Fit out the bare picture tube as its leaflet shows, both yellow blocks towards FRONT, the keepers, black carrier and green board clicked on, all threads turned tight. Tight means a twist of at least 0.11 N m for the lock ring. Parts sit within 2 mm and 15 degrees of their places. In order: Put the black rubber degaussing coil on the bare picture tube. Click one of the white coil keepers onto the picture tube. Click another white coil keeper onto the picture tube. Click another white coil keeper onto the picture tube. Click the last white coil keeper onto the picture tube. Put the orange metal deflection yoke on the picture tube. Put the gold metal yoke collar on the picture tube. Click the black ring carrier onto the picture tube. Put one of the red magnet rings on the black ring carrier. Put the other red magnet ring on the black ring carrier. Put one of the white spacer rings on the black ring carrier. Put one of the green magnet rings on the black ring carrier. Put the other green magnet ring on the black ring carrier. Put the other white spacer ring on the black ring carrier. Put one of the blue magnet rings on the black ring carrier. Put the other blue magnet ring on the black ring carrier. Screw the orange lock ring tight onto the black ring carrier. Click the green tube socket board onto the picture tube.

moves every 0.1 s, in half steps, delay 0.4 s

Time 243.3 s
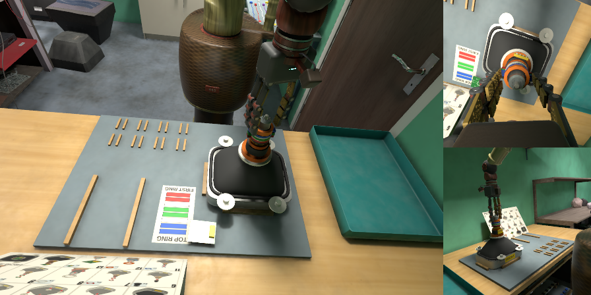C549 R540586354500600500593500536058e525463444

R498498502498392500500
R498496504498394500500
R498494504500394500500
R496496502500394498500
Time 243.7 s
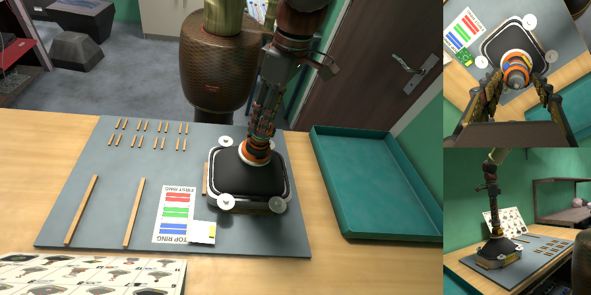C549 R539586354500600500542500591058e525463444

R498498502500394498500
R498498502500394500500
R498496502500392500500
R498496502500392500500
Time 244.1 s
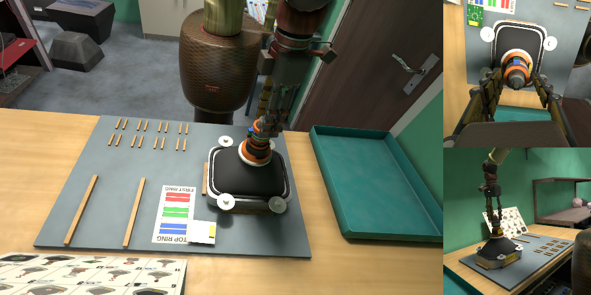C549 R540586354500600500465500594057e525463444

R496496502500394500500
R498496502500394498500
R498496502500394498500
R498496502500394500500
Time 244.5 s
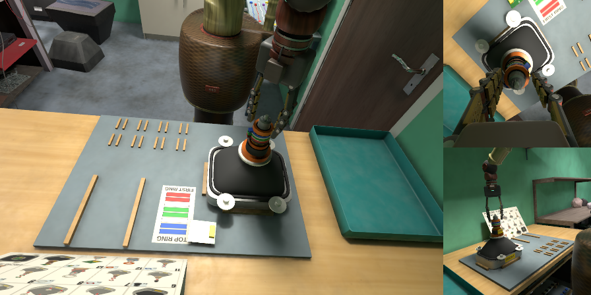C549 R539586354500600500409500541057e525463444

R498496502500394500500
R500496502500392500500
R498498502500392498500
R498496502500394498500
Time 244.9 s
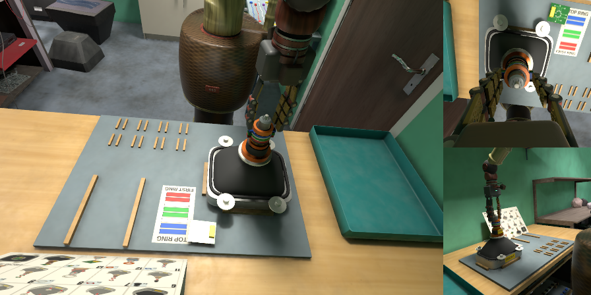C549 R539586354500600500406500465057e525463444

R498496502500394498500
R500496502498394500500
R500496502498394500500
R498496502500394498500
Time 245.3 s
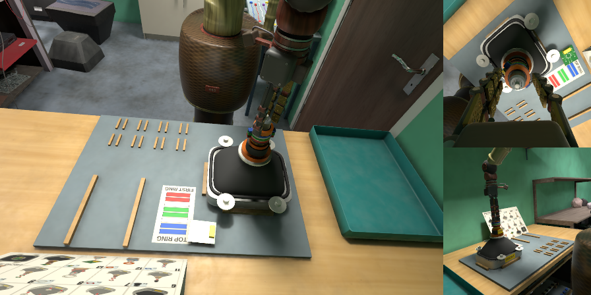C549 R539586354500600500459500409057e525463444

R498496502500392498500
R498498502500392500500
R498496504500394500500
R498496504500394498500
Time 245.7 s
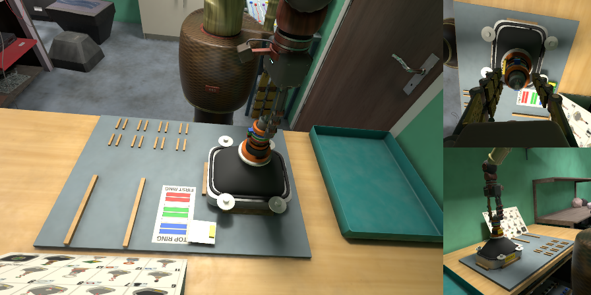C549 R540586354500600500535500406057e525463444

R498496504500400498500
R498498504500438500500
R498496502500478500500
R498496502
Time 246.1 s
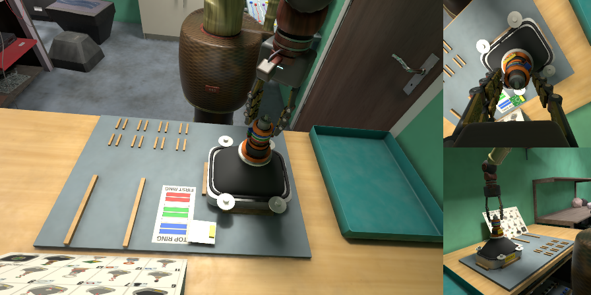C549 R540586354500600500591500459057e525463444

R498496502498500500481
hold
hold
hold
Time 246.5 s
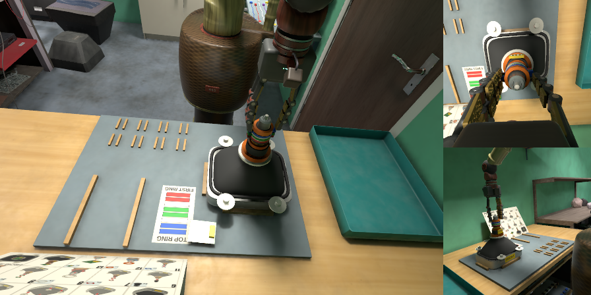C549 R540586354500600500600500496058e525464444

hold
hold
hold
hold
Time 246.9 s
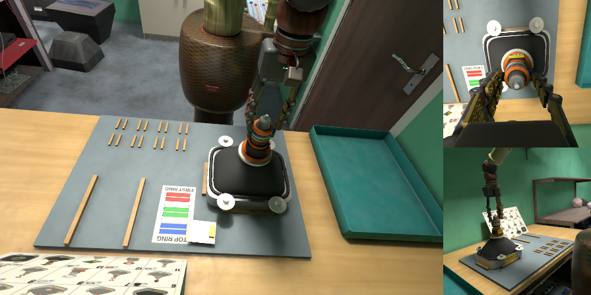C549 R540586354500600500600500496057e525463444

hold
hold
hold
hold
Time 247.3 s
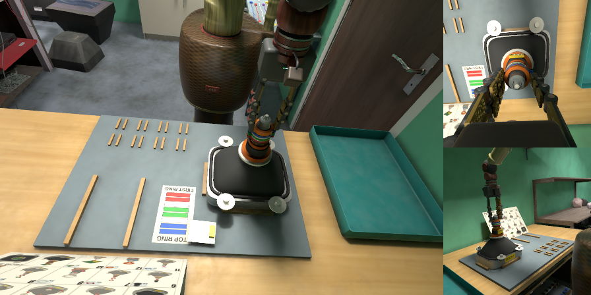C549 R540586354499600500600501496048e525463444

R498498502500542498500
R498498502500586500500
R498498502500604500500
R498498502500606500500
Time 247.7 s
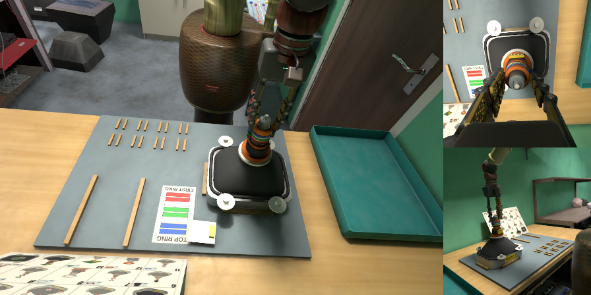C549 R540586354499600500600501496047e525463444

R498498502500606500500
R498498502500604500500
R498498502500604500500
R498498502500606500500
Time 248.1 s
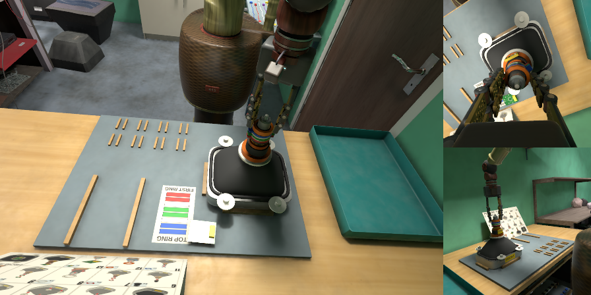C549 R540586354500600500581500441047e525463444

R496498502500606500500
R496498502500606500500
R496498502500606502500
R496498504500604502500
